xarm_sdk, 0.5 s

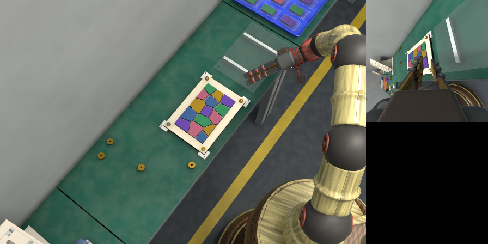R 372 -484 97, 69 43 -58, -25 -61 -75, 22. Base. Camera 261 308 1520, 18 -34 -92, -92 -40 -3
arm.set_servo_cartesian([371.6, -484.2, 96.9, -127.8, -18.3, -44.1])
arm.set_gripper_position(143)
base.move(0.0, 0.0, 0.0)

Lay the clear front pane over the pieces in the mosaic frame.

arm.set_servo_cartesian([297.8, -556.9, 77.2, -104.9, -5.0, -91.4])
arm.set_gripper_position(118)
base.move(-0.1, 0.1, 0.0)
